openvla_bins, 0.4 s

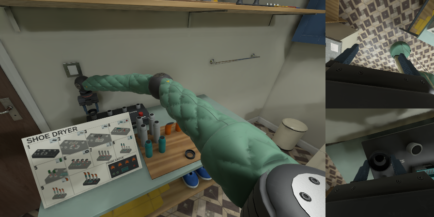R -474 17 944, -5 79 61, 90 -23 37, 57. L -831 157 -29, 0 84 54, 81 -31 49, 110. Base. Head -35 33. Camera 662, 1 -84 -54

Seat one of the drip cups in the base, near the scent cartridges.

126 138 135 130 129 126 107 128 128 128 128 128 128 255 128 128 128 128 128
